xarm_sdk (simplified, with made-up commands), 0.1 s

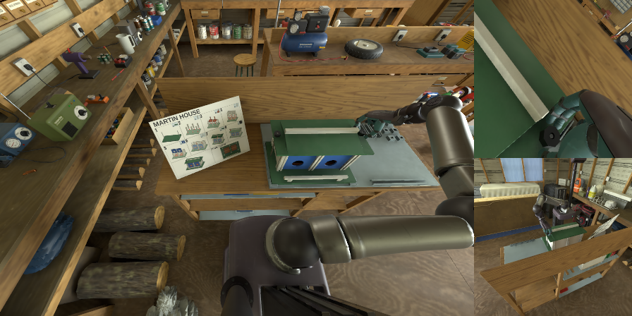R 504 -409 207, -1 0 -100, 92 39 0, 35, tips 15 22 124, 23 72 125, 6 72 125, -10 40 66, -22 39 60. Base. Head 0 56. Camera 13 151 729, 56 0 -83, 0 -100 0
arm.set_servo_cartesian([503.5, -408.6, 207.4, -179.8, -0.4, 112.6])
arm.set_gripper_position(313)
arm.move_thumb(14.7, 21.8, 124.4)
arm.move_index(23.5, 72.1, 125.1)
arm.move_middle(6.2, 72.2, 125.1)
arm.move_ring(-9.7, 40.1, 65.8)
arm.move_little(-21.7, 39.1, 59.7)
base.move(0.0, 0.0, 0.0)
head.move(0.0, 56.0)

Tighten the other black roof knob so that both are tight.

arm.set_servo_cartesian([503.5, -408.3, 207.4, -179.8, -0.4, 112.6])
arm.set_gripper_position(291)
arm.move_thumb(14.8, 24.3, 124.4)
arm.move_index(23.5, 70.0, 125.1)
arm.move_middle(6.2, 69.7, 125.1)
arm.move_ring(-9.7, 40.1, 65.9)
arm.move_little(-21.5, 39.1, 59.8)
base.move(0.1, 0.0, 0.0)
